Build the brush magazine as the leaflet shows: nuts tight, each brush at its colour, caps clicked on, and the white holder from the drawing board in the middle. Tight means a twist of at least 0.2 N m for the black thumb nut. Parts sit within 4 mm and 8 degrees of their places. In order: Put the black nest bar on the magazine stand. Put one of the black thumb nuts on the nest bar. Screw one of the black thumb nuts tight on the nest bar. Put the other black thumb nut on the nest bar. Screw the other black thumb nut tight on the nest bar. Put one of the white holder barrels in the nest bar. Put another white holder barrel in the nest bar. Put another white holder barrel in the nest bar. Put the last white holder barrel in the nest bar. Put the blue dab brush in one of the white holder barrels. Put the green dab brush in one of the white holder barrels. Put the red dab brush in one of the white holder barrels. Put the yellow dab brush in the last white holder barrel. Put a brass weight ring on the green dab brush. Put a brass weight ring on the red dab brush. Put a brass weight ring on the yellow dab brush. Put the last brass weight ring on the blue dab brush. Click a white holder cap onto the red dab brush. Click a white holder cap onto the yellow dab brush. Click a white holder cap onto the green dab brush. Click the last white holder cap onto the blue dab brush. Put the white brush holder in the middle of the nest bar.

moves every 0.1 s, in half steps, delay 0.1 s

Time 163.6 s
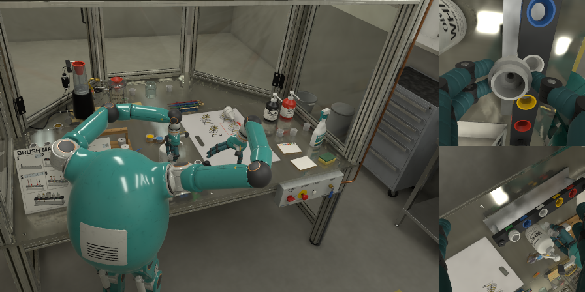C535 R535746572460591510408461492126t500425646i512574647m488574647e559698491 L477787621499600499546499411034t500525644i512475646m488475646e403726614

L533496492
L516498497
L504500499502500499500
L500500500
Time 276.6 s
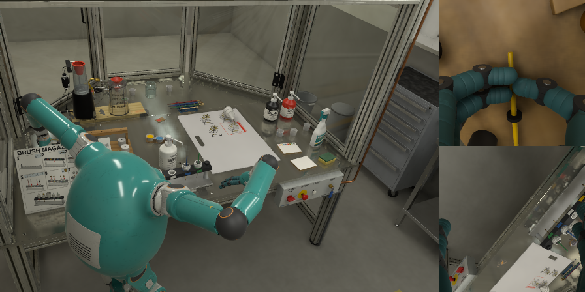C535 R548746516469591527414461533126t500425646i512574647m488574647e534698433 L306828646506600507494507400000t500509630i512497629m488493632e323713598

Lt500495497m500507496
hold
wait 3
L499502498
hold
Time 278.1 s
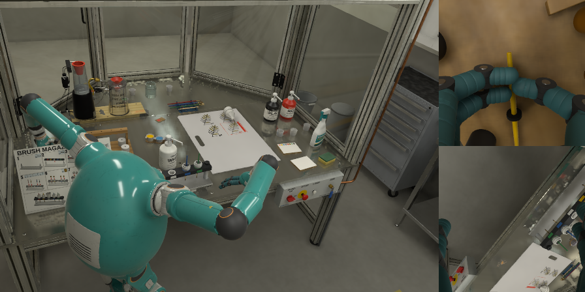C535 R548746516469591527414461533126t500425646i512574647m488574647e534698433 L306826646514599508495508400000t500509630i512498629m488493632e323713598

L500498500t500503500i500498500m500498500
Lt500504500i500496500m500496500
Lt500508500i500489501m500491500
Lt500506500i500489501m500493499
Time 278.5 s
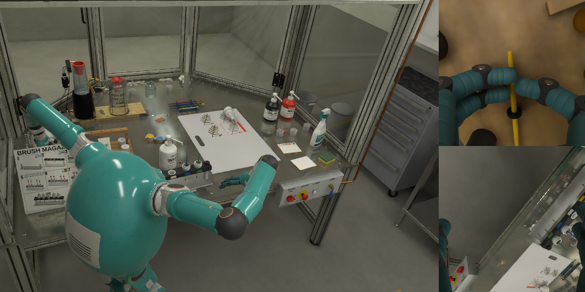C535 R548746516469591527414461533126t500425646i512574647m488574647e534698433 L306826646514599508495508400005t500513630i512494629m488489632e323713598

Li500491501
Lt500501500
Li500498501
hold
hold
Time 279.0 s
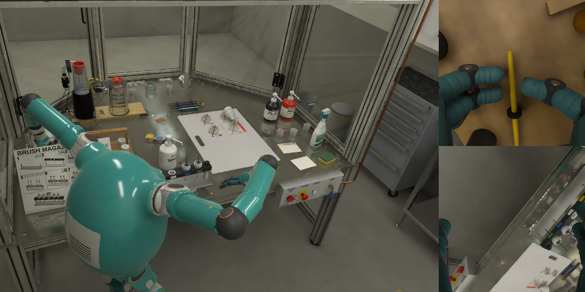C535 R548746516469591527414461533126t500425646i512574647m488574647e534698433 L306826646514599508495508400015t500517630i512485631m488484631e323713598

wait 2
L502504499499492509500
L504508501497486518500
L504510501496484520500
L503510501498484520500
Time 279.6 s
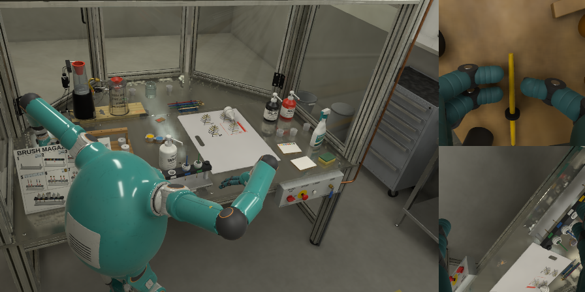C535 R548746516469591527414461533126t500425646i512574647m488574647e534698433 L306827646505600507501507400015t500517630i512485631m488484631e323712597

L501506502500490513500
L500502500499496504500
hold
hold
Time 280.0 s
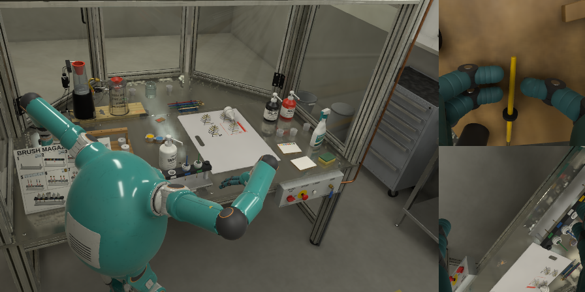C535 R548746516469591527414461533126t500425646i512574647m488574647e534698433 L306828646498600506507506400015t500517630i512485631m488484631e323712598

Lt500495500i500504500m500505500
Lt500494500i500505500
Li500505500m500506500
Lt500496500i500505500m500506500
Lt500497500i500505500m500506500
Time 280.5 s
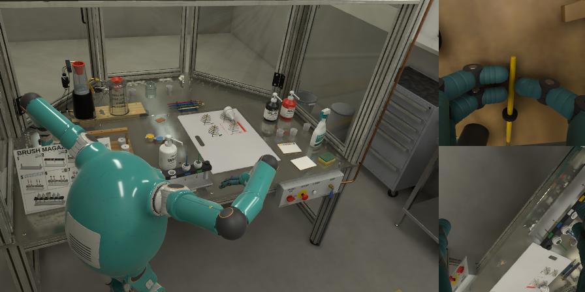C535 R548746516469591527414461533126t500425646i512574647m488574647e534698433 L306828646498600506507506400004t500511630i512490631m488490631e323712598

Lt500497500i500505500m500506500
Lt500496500i500505500
Lt500500499i500501499m500501499
Lt500497497i500502498m500502498
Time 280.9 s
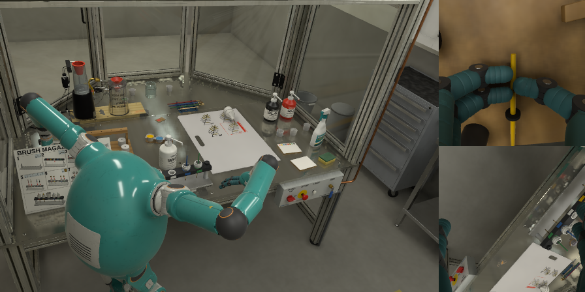C535 R548746516469591527414461533126t500425646i512574647m488574647e534698433 L306828646498600506507506400000t500510631i512493632m488494632e323712598

Lt500496496i500503497m500504497
Lt500495496m500504497
Lt500494496i500504498m500505497
hold
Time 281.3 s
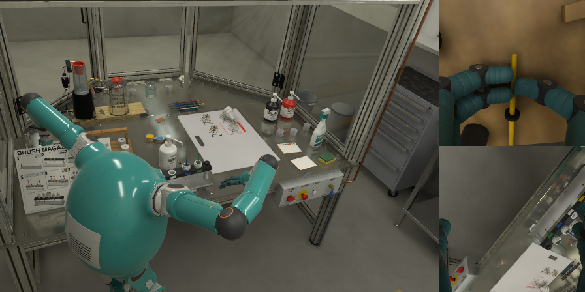C535 R548746516469591527414461533126t500425646i512574647m488574647e534698433 L306828646498600506507506400000t500510630i512493631m488494631e323712598

hold
L500492500501500497500
L500482500503502495500
L502468499504504492500
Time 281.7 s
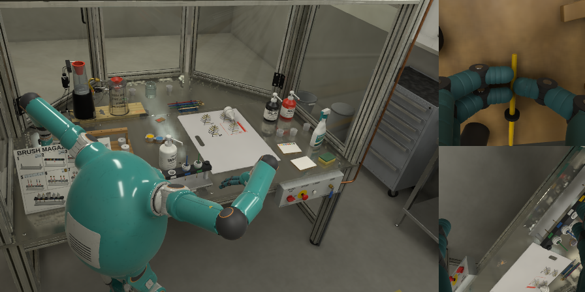C535 R548746516469591527414461533126t500425646i512574647m488574647e534698433 L306826646499600507506507400000t500510630i512493631m488494631e323711596

L503454497503508491500
L505440496505512488500
L510434497503514484500
L527438498500516479500
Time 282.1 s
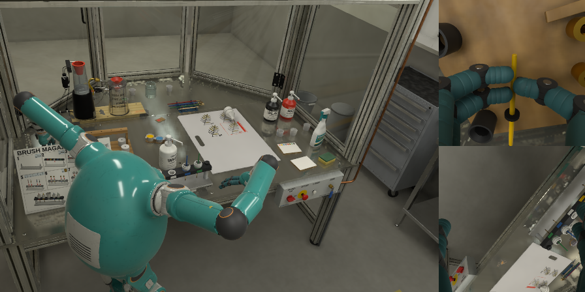C535 R548746516469591527414461533126t500425646i512574647m488574647e534698433 L308814646509599510499510400000t500510630i512493631m488494631e320705588

L542446499493518477500
L555448501490520474500
L559450502486520471500
L561452501486518471500
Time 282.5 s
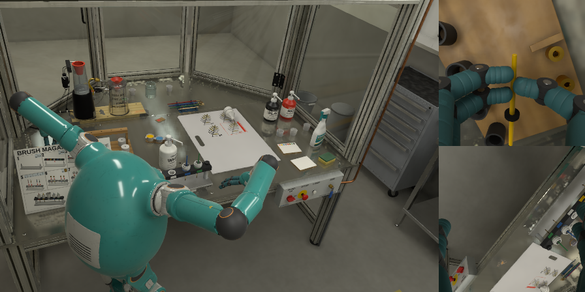C535 R548746516469591527414461533126t500425646i512574647m488574647e534698433 L317804645526597502488505401000t500510630i512494631m488494631e320704585

L561454501488518470500
L561452501490518470500
L561452501490518468500
L561454500490518468500
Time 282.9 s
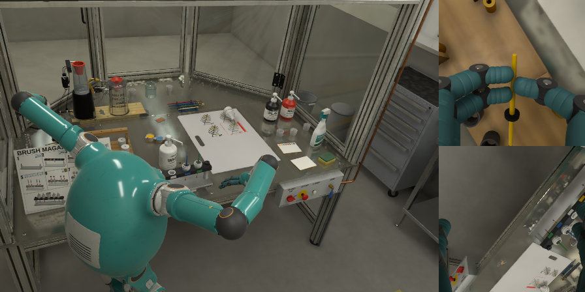C535 R548746516469591527414461533126t500425646i512574647m488574647e534698433 L333792645549587488474501403000t500510630i512494631m488494631e320706588

L561454501492518469500
L561454501494516468500
L561454500493516466500
L561452500493514464500
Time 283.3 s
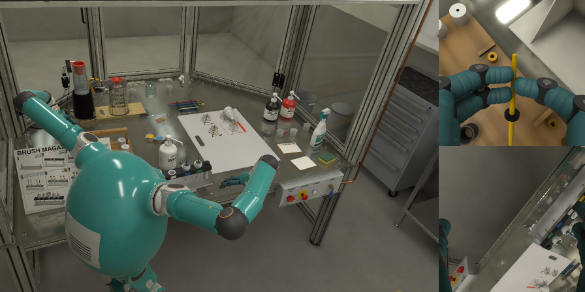C535 R548746516469591527414461533126t500425646i512574647m488574647e534698433 L345782645564574478464503407000t500510630i512494631m488494631e321707591

L563454501493514466500
L561454501495512466500
L563454499497512463500
L561454500497512463500
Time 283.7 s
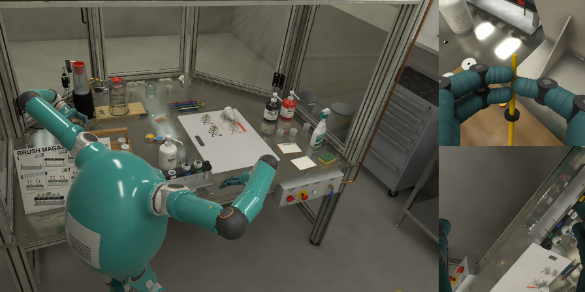C535 R548746516469591527414461533126t500425646i512574647m488574647e534698433 L361770645579552467455512411000t500510630i512494631m488494631e323709596

L563456501497510465500
L563456501497508465500
L564458496496510468500
L571464492496512474500
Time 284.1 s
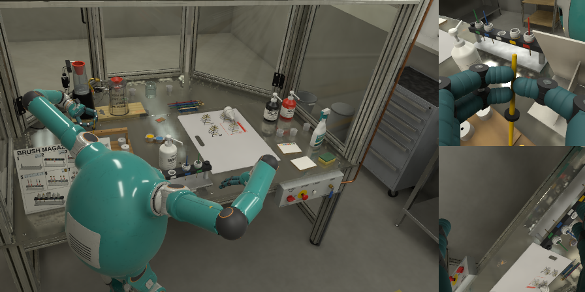C535 R548746516469591527414461533126t500425646i512574647m488574647e534698433 L376760644587529459453521415000t500510630i512494631m488494631e325711601

L577472486494514481500
L588484478493518492500
L595492474492524501500
L599498468489528506500
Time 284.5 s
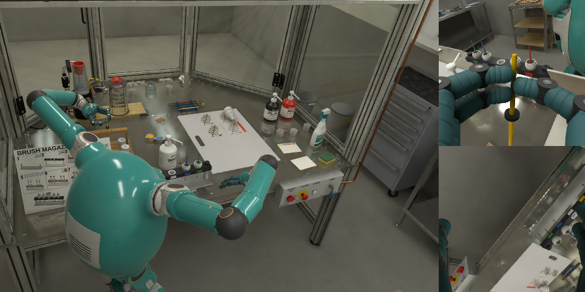C535 R548746516469591527414461533126t500425646i512574647m488574647e534698433 L394756640582520446443521421000t500510630i512494631m488494631e329712606

L601502468490528507500
L601502468489528506500e549508554
L600502466487528504500
L600502466486526502500
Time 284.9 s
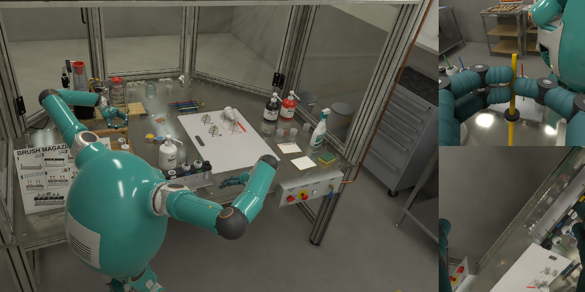C535 R548746516469591527414461533126t500425646i512574647m488574647e534698433 L416756632567518428426511434000t500510630i512494631m488494631e339715617

L600504466484526503500
L601502468484526501500
L601504468483526499500
L591504469483522499500
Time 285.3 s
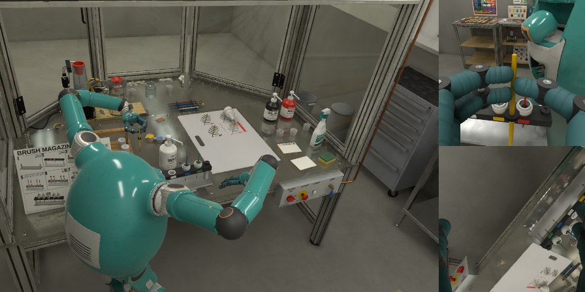C535 R548746516469591527414461533126t500425646i512574647m488574647e534698433 L435757625553510416415504447000t500510630i512494631m488494631e352719627

L576502474485518499500e577520532
L551500482489512499500
L530502490493506498500
L513500496497502499500
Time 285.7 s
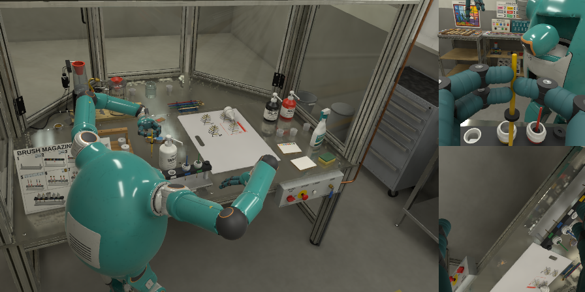C535 R549746516469591527414461533126t500425646i512574647m488574647e534698433 L450757620541500409409500459000t500510630i512494631m488494631e370724635

hold
L500500500
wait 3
L501502502
hold
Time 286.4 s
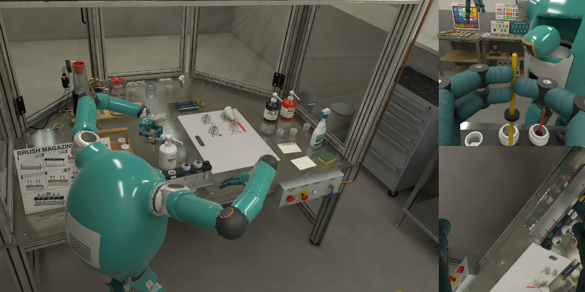C535 R548746516469591527414461533126t500425646i512574647m488574647e534698433 L451757620541500409409500459000t500510630i512494631m488494631e371725635

hold
hold
L505502488
L510506474
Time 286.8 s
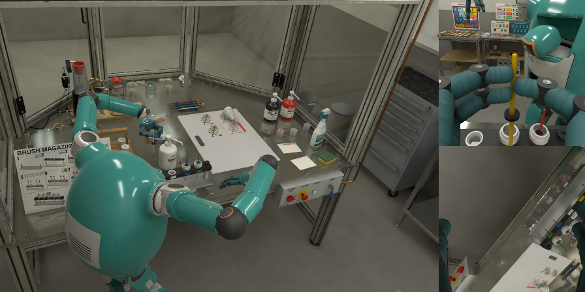C535 R548746516469591527414461533126t500425646i512574647m488574647e534698433 L451757619541500409409500459000t500510630i512494631m488494631e371725635

L518508457501500497500
L523510447
L524512444
L523516448502500499500
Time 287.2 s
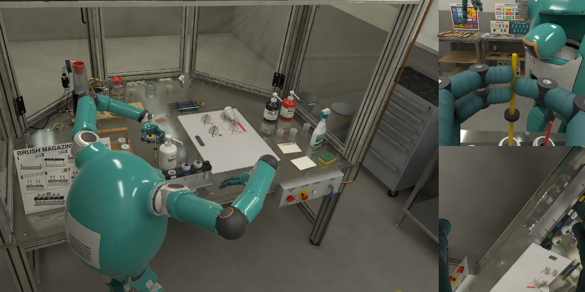C535 R548746516469591527414461533126t500425646i512574647m488574647e534698433 L456759608541500409409502459000t500510630i512494631m488494631e371725635

L514522466
L507528483
L503534495
L502536499
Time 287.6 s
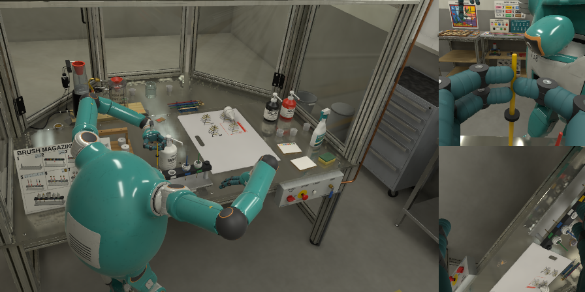C535 R548746516469591527414461533126t500425646i512574647m488574647e534698433 L458765603541501409409502459000t500510630i512493631m488494631e373728636

L500538500
L500540500
L500548500
L500554500
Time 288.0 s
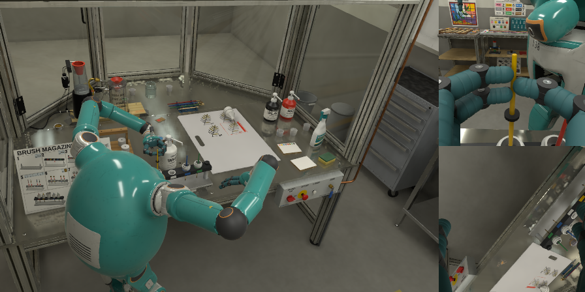C535 R548746516469591527414461533126t500425646i512574647m488574647e534698433 L458775603541501409409502459000t500510630i512493631m488494631e375733636

L500558500
L501556502
L500550500e517524501
L500540500
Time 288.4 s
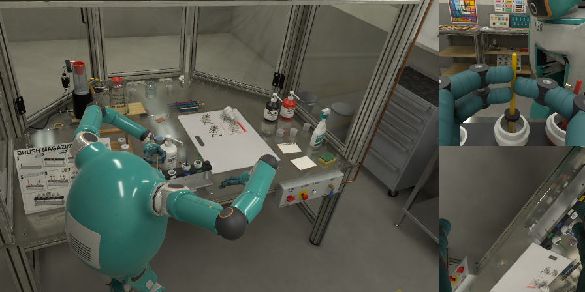C535 R548746516469591527414461533126t500425646i512574647m488574647e534698433 L458787603541501409409502459000t500510630i512493631m488494631e378740637

L500528500
L500518500
L500508500
L500502500
